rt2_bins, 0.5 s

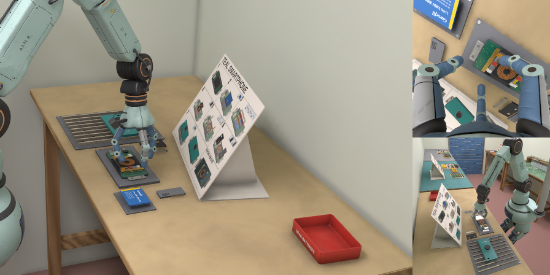R 385 66 55, 1 -19 -98, 2 98 -19, 74, tips 0 -45 147, 39 22 146, -39 22 146. Base. Camera -189 -1517 907, 40 82 -42, 91 -41 7

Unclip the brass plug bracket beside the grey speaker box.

0 118 118 124 127 127 130 123 128 128 128 128 128 128 128 128 128 128 128 128
